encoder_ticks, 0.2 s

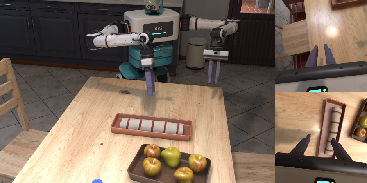R joints 97 42 -83 86 83 -88 -16, 593 -238 157, 30 1 -95, 82 -51 26, 80. L joints 96 43 -88 99 84 -71 26, 567 139 135, 38 -24 -90, -53 -85 0, 24. Torso joints 257. Base. Camera 1801 -792 867, -82 33 -47, 37 93 1
3151,2524,1098,3025,2987,1044,1867,80,3138,2538,1050,3179,3002,1235,2343,24,257,0,0,2048

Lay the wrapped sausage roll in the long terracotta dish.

done
